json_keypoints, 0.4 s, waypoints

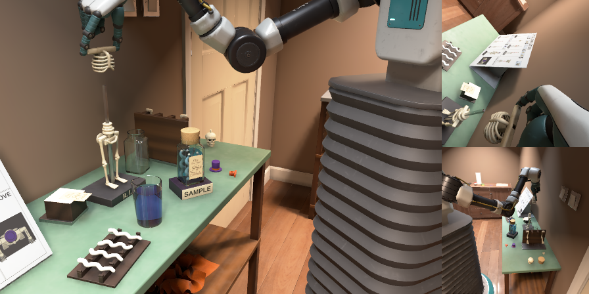R 626 -337 341, 14 -25 -96, 83 56 -2, 56, tips 15 -1 125, 15 94 126, 6 45 62, -11 43 55, -22 42 50. Base. Camera 767 552 427, -42 -84 -34, -90 44 2
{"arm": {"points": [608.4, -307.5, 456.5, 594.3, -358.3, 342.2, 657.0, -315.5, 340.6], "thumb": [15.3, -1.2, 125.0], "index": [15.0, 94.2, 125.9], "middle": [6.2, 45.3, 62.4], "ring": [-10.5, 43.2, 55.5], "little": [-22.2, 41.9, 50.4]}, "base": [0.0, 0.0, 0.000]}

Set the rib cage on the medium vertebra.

{"arm": {"points": [615.8, -286.7, 446.7, 615.7, -333.4, 332.1, 662.6, -294.5, 332.4], "thumb": [15.0, 10.1, 126.2], "index": [15.7, 83.7, 127.0], "middle": [6.2, 44.5, 62.8], "ring": [-10.8, 43.5, 55.3], "little": [-21.8, 41.8, 50.4]}, "base": [0.1, 0.0, 0.000]}
